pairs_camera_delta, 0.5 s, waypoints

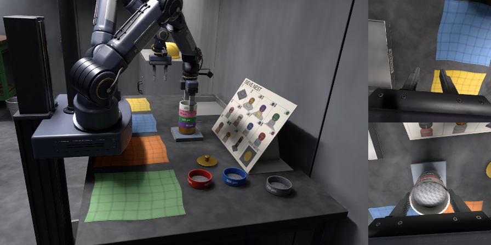R 21 -79 1281, -5 93 37, 23 38 -90, 78. L -128 -233 1489, -5 93 36, -97 4 -23, 44. Base. Camera 552, 5 -93 -37

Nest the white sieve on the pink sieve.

R: position x=-1 y=+7 z=+3 rotation rx=+0.1 ry=+0.0 rz=+0.0 grip=-23 | base forward=+0 left=+0 turn_left=+0.0
